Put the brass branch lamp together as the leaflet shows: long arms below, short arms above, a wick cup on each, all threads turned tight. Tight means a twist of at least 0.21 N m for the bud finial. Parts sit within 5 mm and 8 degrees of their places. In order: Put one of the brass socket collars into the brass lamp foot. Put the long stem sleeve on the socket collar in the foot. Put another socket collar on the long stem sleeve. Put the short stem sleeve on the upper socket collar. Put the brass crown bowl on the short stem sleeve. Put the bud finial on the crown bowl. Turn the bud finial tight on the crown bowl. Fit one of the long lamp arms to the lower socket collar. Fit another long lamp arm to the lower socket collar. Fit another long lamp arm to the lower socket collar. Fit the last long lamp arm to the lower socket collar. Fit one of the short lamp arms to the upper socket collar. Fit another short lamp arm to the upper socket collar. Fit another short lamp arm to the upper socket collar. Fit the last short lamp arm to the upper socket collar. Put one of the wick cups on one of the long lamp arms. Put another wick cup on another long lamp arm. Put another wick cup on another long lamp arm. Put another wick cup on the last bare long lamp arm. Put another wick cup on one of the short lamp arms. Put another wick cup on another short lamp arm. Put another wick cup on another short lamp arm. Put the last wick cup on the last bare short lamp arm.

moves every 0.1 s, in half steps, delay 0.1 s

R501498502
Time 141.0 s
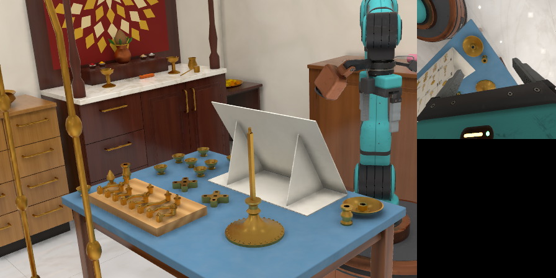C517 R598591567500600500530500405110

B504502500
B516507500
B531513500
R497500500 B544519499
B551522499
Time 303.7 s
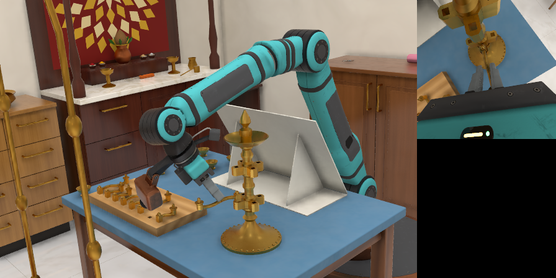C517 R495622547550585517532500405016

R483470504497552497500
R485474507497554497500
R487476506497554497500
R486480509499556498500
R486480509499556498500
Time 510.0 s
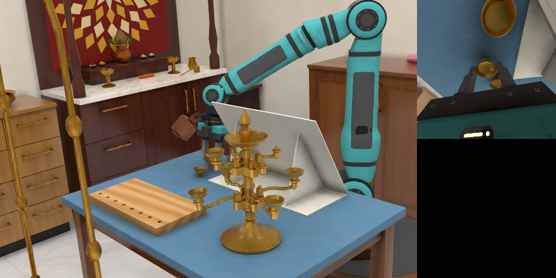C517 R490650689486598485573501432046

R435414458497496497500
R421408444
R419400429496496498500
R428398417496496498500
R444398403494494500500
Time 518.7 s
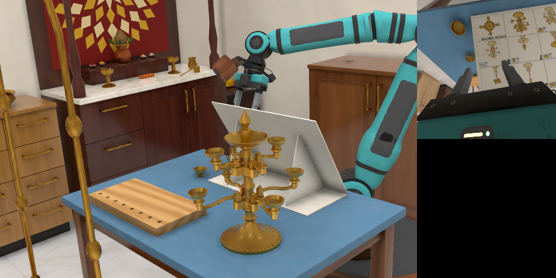C517 R521608683472591470574501432066

R467634588
R469634578
R475626563502500499500
R480610548
R486584533
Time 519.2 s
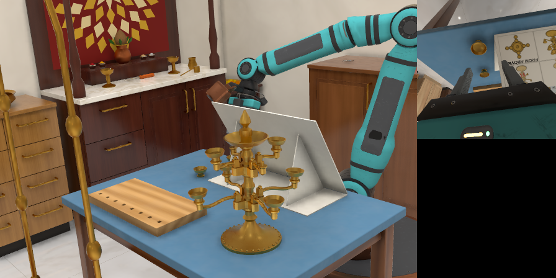C517 R514632698472591469573500432066

R491558521
hold
hold
hold
hold
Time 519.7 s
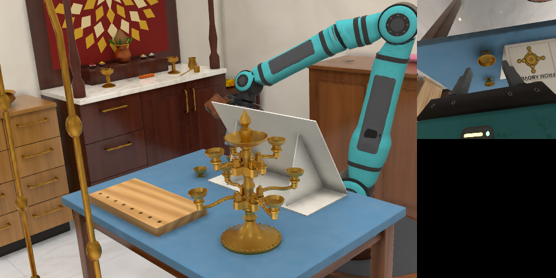C517 R513642701472591470573500432066

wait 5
R502500499
hold
hold
R502498499
hold
hold
R496518493
R491536486
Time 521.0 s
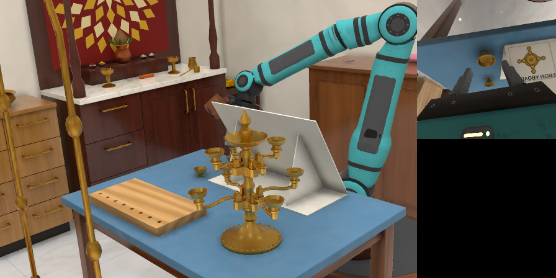C517 R513642701472591470573500432066

R486550483
R486550483
R490540488
R494528490
R498516494
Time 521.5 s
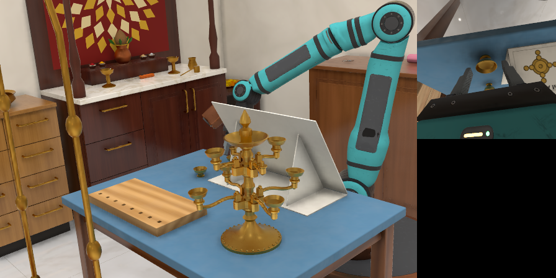C517 R510651698472591470573500432066

hold
hold
hold
R500498500500500500460
R500498500500500500460
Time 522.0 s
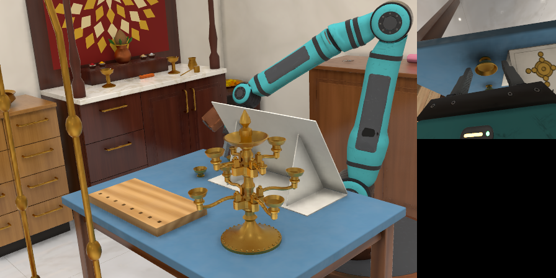C517 R510652698472591470573500432066

R500498500500500500460
R502498499500500500460
R503498500500500500490
R503498500500500500490
R503498500500500500490
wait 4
R496474498500498500500
R489450493500496500500
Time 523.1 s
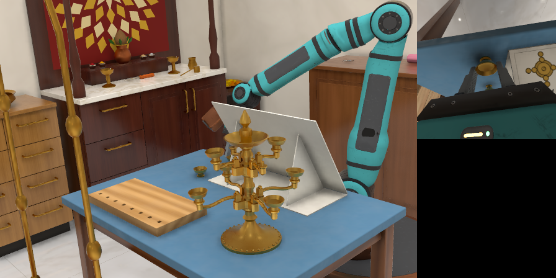C517 R510652698472591470573500432044

R466436482499490498500
R443434470499484498500
R416436453496476495500
R397434443495472497500
R389428431493468495500
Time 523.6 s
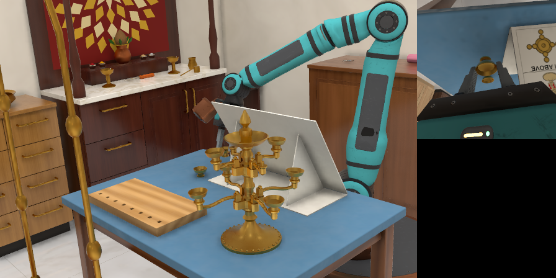C517 R501642693477592467579498439044

R389426424493466495500
R395424413493464495500
R403422407493464495500
R418420394493464495500
R432418385493466495500
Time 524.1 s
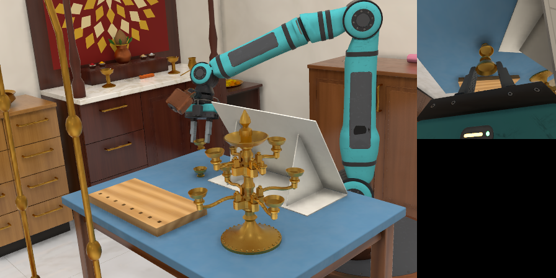C517 R480628678488591461591494458044

R454420374493468495500
R474420367493470495500
R500424361493472495500
R521428357493476495500
R540436359495480497500
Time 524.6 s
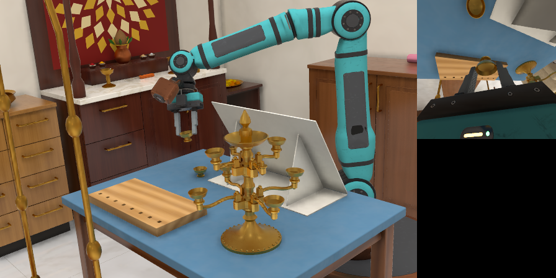C517 R473615657499590457596490476044

R557442360495484497500
R572446366496488498500
R582450368494490500500
R586454370494490500500
R586456370494490500500
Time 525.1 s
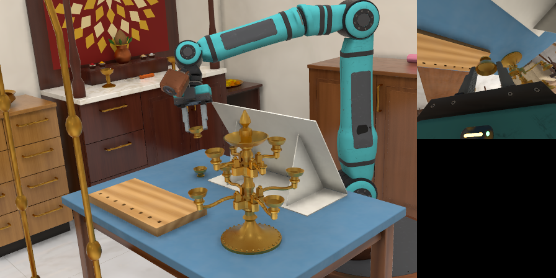C517 R484604629505589455598487487044

R585458368496490501500
R582460368497488503500
R580460365497488503500
R574462364497486505500
R566466361498484507500
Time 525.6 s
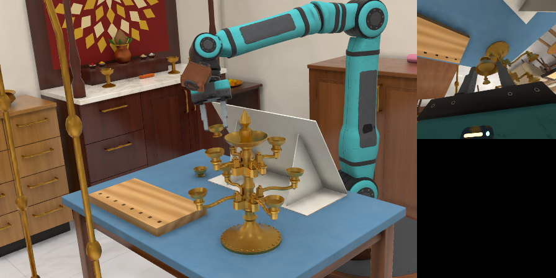C517 R498596604508589454599488494044

R554470360498482510500
R542476370498480513500
R528480385498480513500
R517486412496484511500
R508490438498488510500
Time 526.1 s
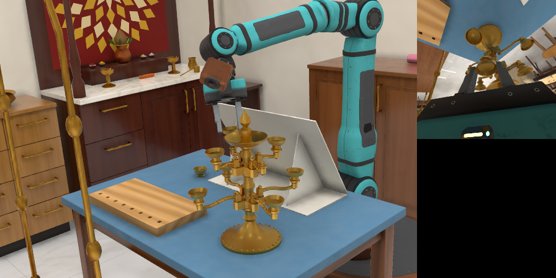C517 R507592579507589455600495506044

R503494463
hold
hold
hold
hold
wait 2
